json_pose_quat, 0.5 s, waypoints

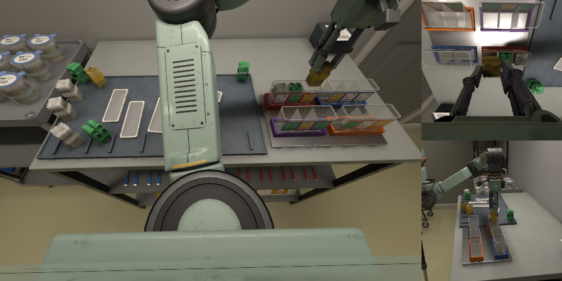R 608 -308 166, 0 0 -100, -2 100 0, 38. Base. Head -1 60. Camera 223 -1 433, 50 -1 -87, -2 -100 0
{"arm": {"position": [0.608, -0.308, 0.166], "rotation": [0.000, -0.008, 1.000, 0.001], "gripper": 0.038}, "base": [0.000, 0.000, 0.000], "head": [-0.019, 1.046]}

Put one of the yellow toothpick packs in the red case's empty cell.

{"arm": {"position": [0.610, -0.308, 0.124], "rotation": [0.000, -0.004, 1.000, 0.001], "gripper": 0.036}}
